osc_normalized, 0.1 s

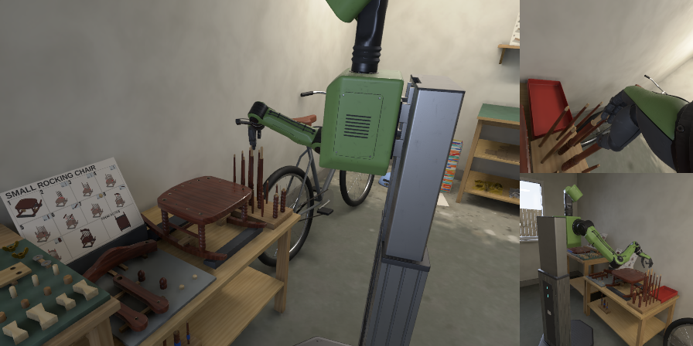R 499 -512 332, 1 -16 -99, 40 -90 15, 29, tips 15 25 124, 24 68 125, 6 69 125, -10 40 66. Base. Camera 17 917 838, 27 -88 -39, -95 -31 3

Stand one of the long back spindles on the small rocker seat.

[0.051, 0.017, -0.113, 0.033, -0.004, 0.026, 0.41, 0.000, 0.000, 0.000, 0.000, 0.000, 0.000, 0.000, 0.000, 0.000, 0.000, 0.000, 0.000, 0.000, 0.000, 0.000]
